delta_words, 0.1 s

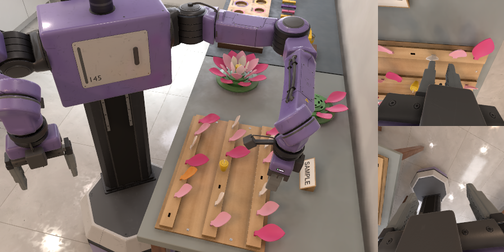R -297 606 460, 0 100 0, -94 0 -35, 94. L 223 726 535, -6 100 3, -36 1 -93, 23. Base. Camera 840, 1 70 71, 100 -1 0

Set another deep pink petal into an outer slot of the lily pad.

R right 0 tipaway 0 L left 40 down 5 near 65 tipnear 1 ccw 6 B500500500
